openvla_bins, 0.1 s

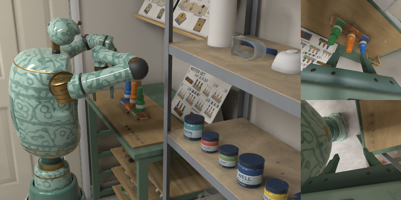R -227 -14 1878, 2 94 33, 93 -14 35, 74. L -160 -151 2159, 35 72 60, -68 -25 69, 59. Base. Camera 873, 0 -94 -35

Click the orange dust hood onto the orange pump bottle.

done
